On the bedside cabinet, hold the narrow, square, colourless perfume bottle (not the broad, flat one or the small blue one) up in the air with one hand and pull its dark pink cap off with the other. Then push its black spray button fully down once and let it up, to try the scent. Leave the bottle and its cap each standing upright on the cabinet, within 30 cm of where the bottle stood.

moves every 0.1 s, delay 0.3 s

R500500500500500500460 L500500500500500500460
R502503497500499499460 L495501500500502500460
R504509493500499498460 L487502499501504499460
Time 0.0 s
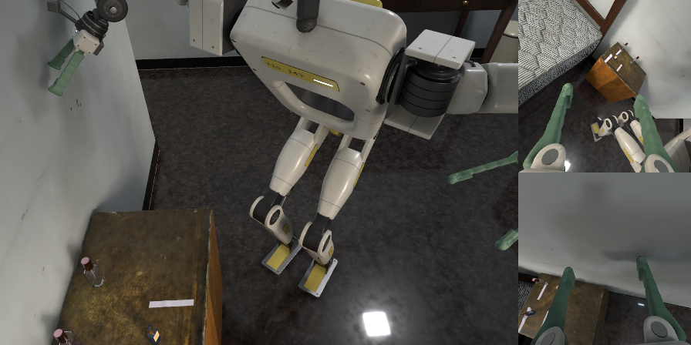C546 R361639473431567473464500593124e410563562 L594640359425565486453462580124e688620430

R508520486499497495500 L473505497502509498460
R513533478499494493460 L456509496504514497460
R516540473497491492468 L447512497504516496460
R516540472496488493500 L446513499503515496472e478497427
R515538473494486494500 L447512502502514496500e470502427
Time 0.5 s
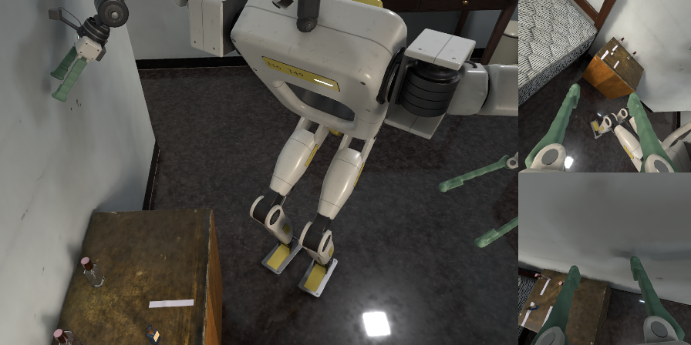C546 R363645469435570470461503592095e408564560 L586642359426567495460461583091e688618422

R514538473493485497500 L448513504501513496500
R512540471493484499500 L448515505500512496500
R510541470493484501500e484569516 L448516506499511496500
R509541470492485503500e490566513 L449517507498510496500
R508538471493486504500e494569511 L451517508497509496500
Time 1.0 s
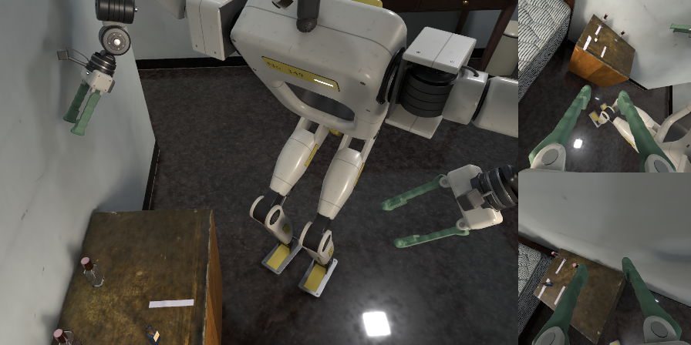C546 R371667454451572450441515579070e394584560 L557649359433572518481459589056e673616382

R508537471494486505500e497566508 L452517510496508496500
R507539468494486506500e501567503 L451517511496507496500
R507541468494486506500e507572501 L449519512495507497500e444497469
R507541467494487507500e513575498 L449520513494506498500e445494473
R506542470494487507500 L450519515492505498500e443494479
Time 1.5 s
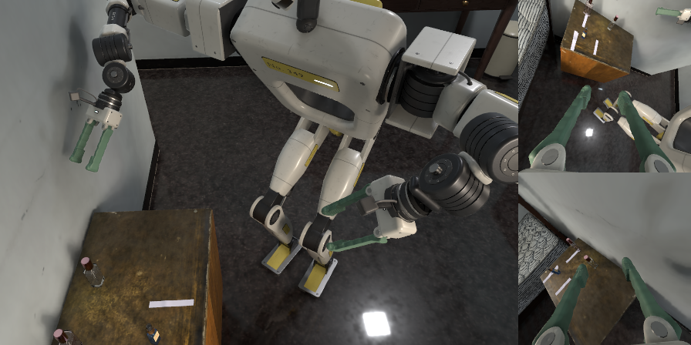C546 R376689439463563431421518559070e389620566 L529658364444578526494465593056e645620353

R506540469494487507500 L451520516492504499500e443492483
R506541469495487507500 L450520515491503500500e444493488
R506541469495487508500e521553481 L450519516490503501500
R506540470495487508500e520548479 L450519517489502502500
R506537474496488507500e515537478 L450519518488502503500
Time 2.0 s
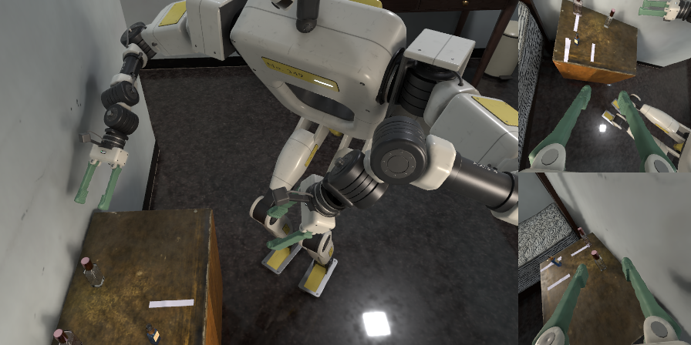C546 R379711422475552418408512536070e396658563 L502669372450584522503476597056e613617340

R505529478497489506500 L451516517488501504500
R503520485497492504500 L456512516489500505500
R502512492498496503500 L464509514490500506500
R501504497 L475506509492500505500
R501501499500499500500 L486503505495500503500
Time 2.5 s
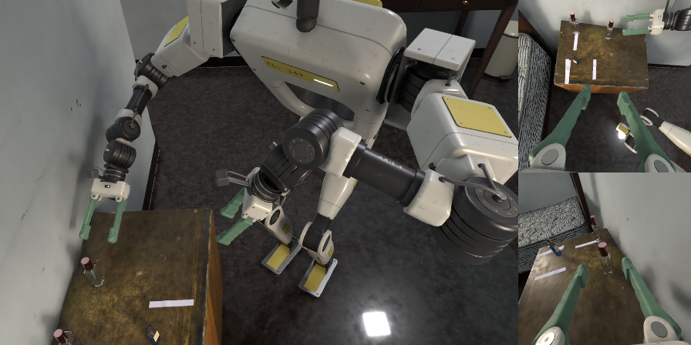C546 R382730408487543411401502515070e404680552 L475679382448585507508497600056e579618338

L494501502
hold
hold
hold
hold
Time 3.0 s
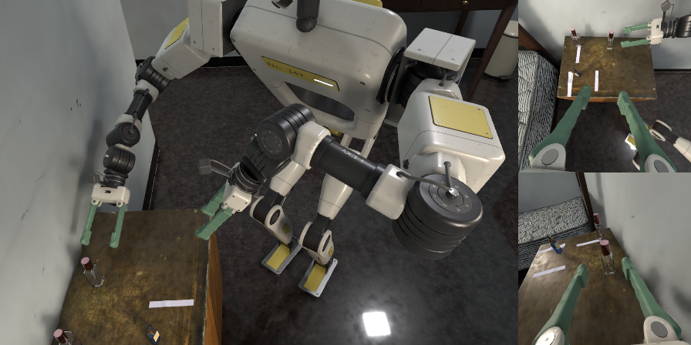C546 R382732406489542410401500512070e405682549 L465681386443582498508508599056e564619341

R499505496
R497512490
R495521483
R493528477501501500500
R495527475
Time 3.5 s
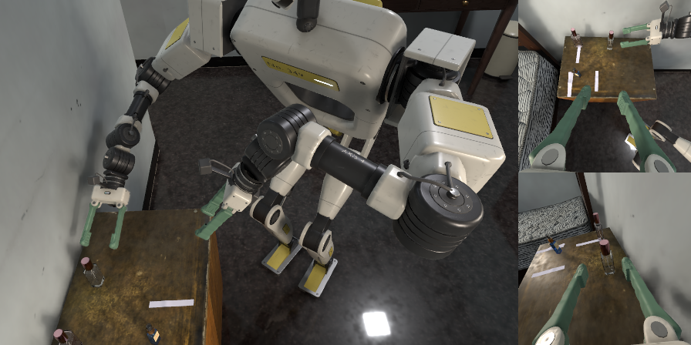C546 R382734405489542410401500512070e405682549 L465681386443582498508507599056e565619341

R496521476501500501460
R497514480500500501460
R498509485500500500460
R498504493500501500460
R499501498500501500460
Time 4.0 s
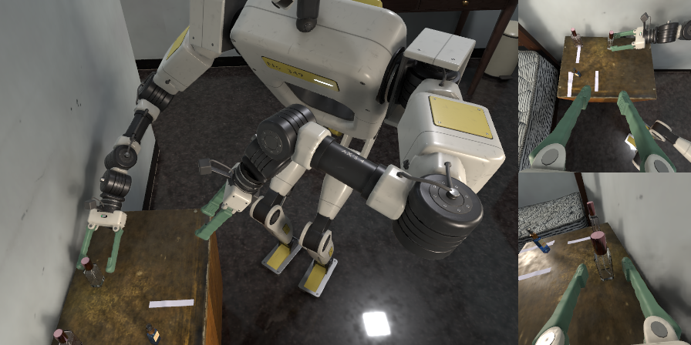C546 R379746393489542410401499512070e408691534 L465681386443582498508508599056e564619341

R501500501501500500460
R500500500501500500490
R500500500500500500490
R500500500500500500490
hold
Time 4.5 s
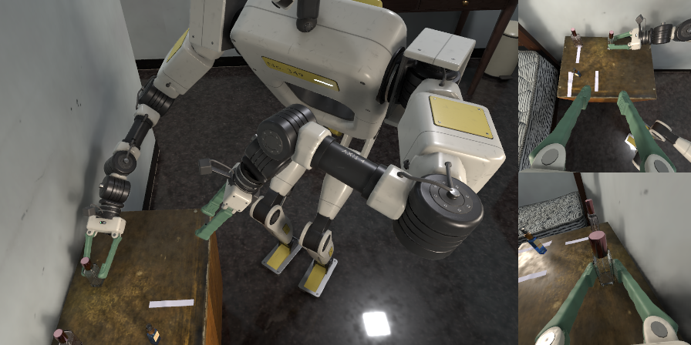C546 R379748390489543410401500512031e409692530 L465681386443582498508507599056e565619341

hold
R500495500 L496501500
R501488500 L491503501
R503476500 L483506504501500498500
R508467501499501500500 L476508505501501497500
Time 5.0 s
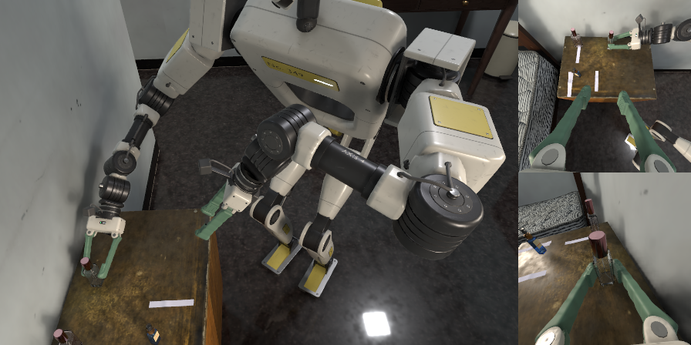C546 R379748390488543410401500513030e409692529 L465681386443582498508507599056e565619341

R519465502499502500500 L468510507501501497500e470500511
R531468503499502499500 L463511508502501497500
R540476504499503500500 L460512508502501497500
R545485504499503500500 L459512508502501497500
R548490504499503500500 L460513508501501497500
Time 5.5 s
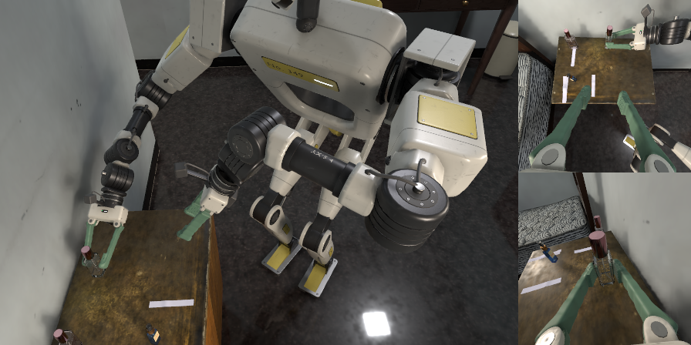C546 R385734390486543411401500515030e407689534 L452686388447585501510505599056e554620345

R547491505500503500500 L461512509501501497500
R544492504500503500500e524518503 L465511508501500497500
R537493503e524517502 L472508506501500498500
R527495502499501500500e518512501 L481506504
R516497501 L489504502500500500500
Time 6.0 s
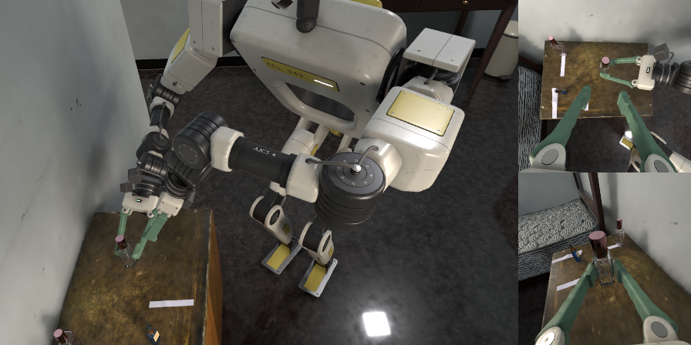C546 R409726393481543412402500521030e414695539 L430692393453588505512501599056e534621357

R507499501 L495502501
R503500500500500499500 L498500500
R501500500 L500500500500500500500
L500500500
hold
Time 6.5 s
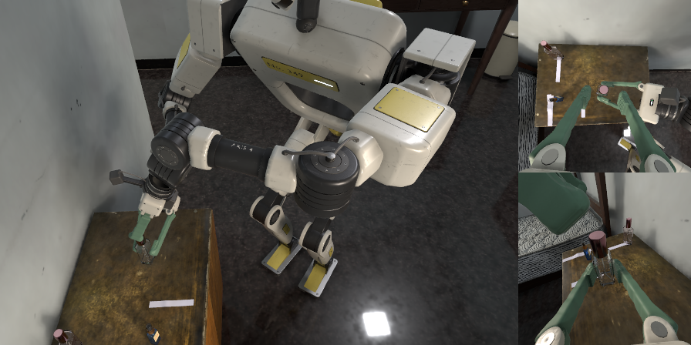C546 R419724394480542412403500522030e422700540 L423695394455589506512500599056e525622364

hold
L499504500
L498510499
L496518500
L495523500
L494523500
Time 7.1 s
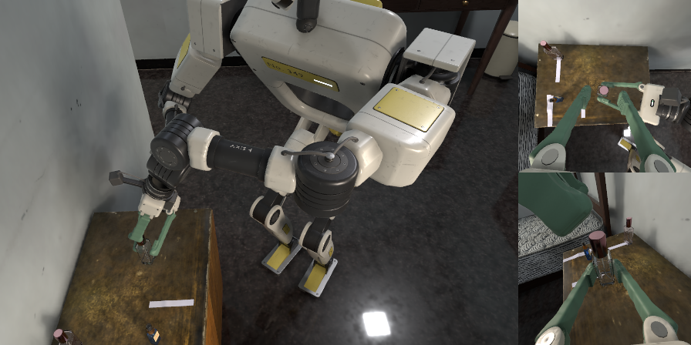C546 R420724394480542412403501523030e422700540 L422696394455589506512500599056e525622364

L494519500499500500460
L495515500499500500460
L497511501500500501460
L499506500500500501460
L500502500500500500469
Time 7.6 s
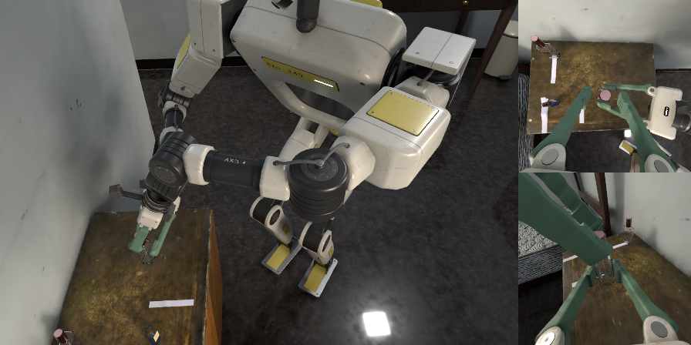C546 R420724394480542412403501523030e422700540 L419707394455589505513500599051e523628367

hold
hold
hold
hold
R500500500 L500496499
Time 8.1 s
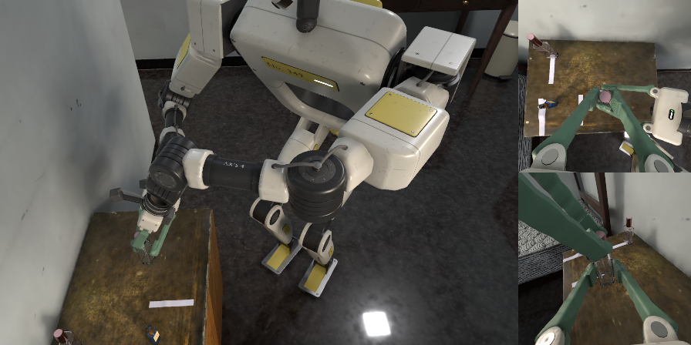C546 R420724394480542412403501523030e422700540 L419709395455589506512500599022e522630367

R500501500 L500492500
R500504501 L500488500
R500508502 L500484501
R500511501 L500478500
R500506500 L501480500
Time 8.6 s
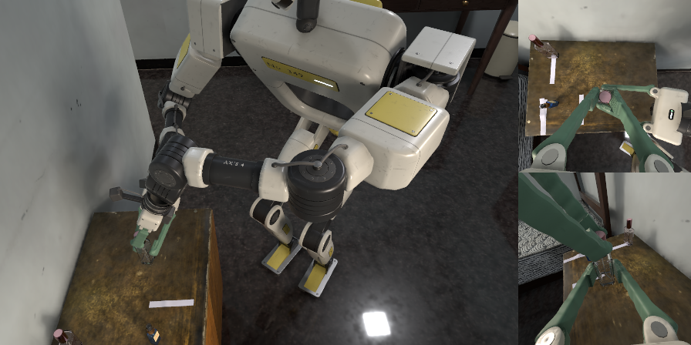C546 R420723393480541411403501522030e422700540 L419708394455589505512501599022e522629367

L500482500
R500501500 L500487500
R500501500 L500493500
hold
hold
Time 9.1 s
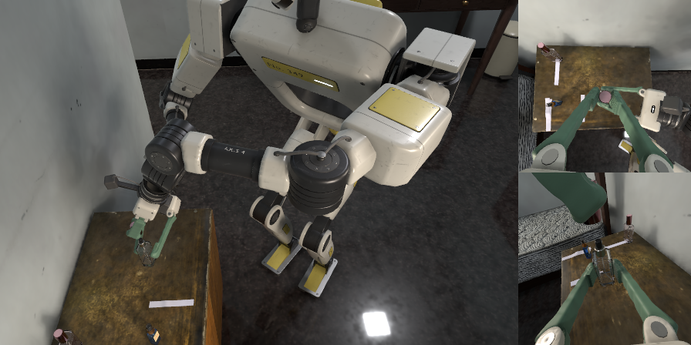C546 R420727394480542412403501523030e423701540 L419698395455589505512500599022e522624367

hold
R505500503500499501500 L500505497
R511501508 L499511492500499500500
R520505515500498500500 L498521485500498500500
R527510520500496500500 L497531480500497501500
R530516521500495501500 L497541480500497501500
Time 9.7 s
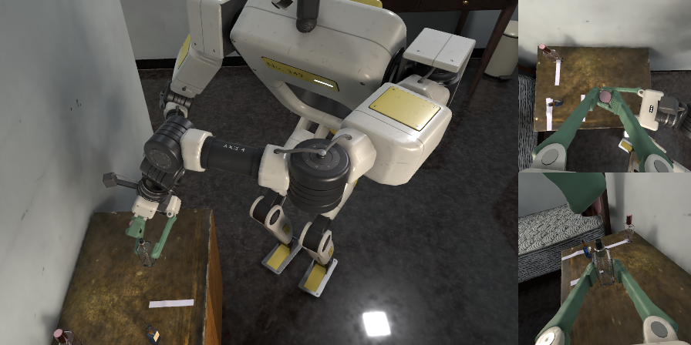C546 R420727394480542412402500522030e423701541 L419698394455589505512500599022e522623367

R528523520501496501500 L498547482500497501500
R518529513 L498549488
R507532505500499500500 L499551492
R501527501 L499552496499499500500
R500519500 L499551499
